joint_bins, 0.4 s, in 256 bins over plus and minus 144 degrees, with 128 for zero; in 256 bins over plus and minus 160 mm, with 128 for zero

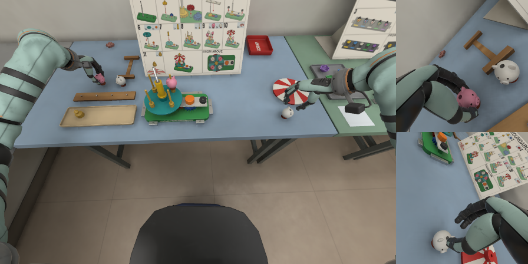R joints 34 60 3 111 109 -99 16, 517 -306 69, 0 0 -100, 70 71 0, 27, tips 13 20 104, 20 59 105, 5 59 105. L joints 54 61 -18 81 75 -85 49, 661 406 42, -1 -1 -100, -99 -13 1, 28, tips 13 -17 104, 20 -58 105, 5 -58 105. Torso joints 134. Base. Head 1 46. Camera 214 2 439, 47 1 -88, 2 -100 0

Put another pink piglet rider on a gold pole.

128 128 128 128 128 128 128 84 128 128 128 128 128 128 128 128 128 129 131 126 144 133 117 145 38 128 128 128 128 129 128 128 129 128 128 128 128 128 128 128
